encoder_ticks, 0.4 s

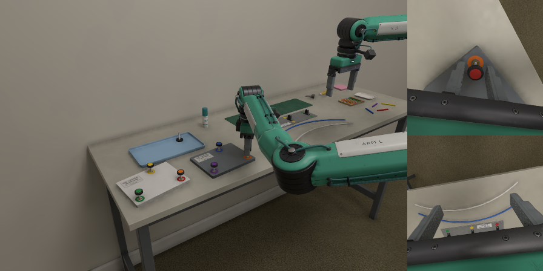R joints 108 9 -95 84 -72 90 -106, 575 56 241, 0 0 -100, 0 100 0, 110. L joints 65 46 -58 78 70 -98 69, 681 388 46, 0 -1 -100, -69 73 -1, 34. Torso joints 561. Camera -41 1001 590, 77 -45 -46, -52 -85 -3
3279,2154,970,3001,1228,3076,840,110,2786,2574,1389,2934,2848,928,2829,34,561

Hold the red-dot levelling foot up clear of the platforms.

3278,2154,970,3002,1227,3075,840,110,2811,2583,1343,2931,2876,946,2254,34,562
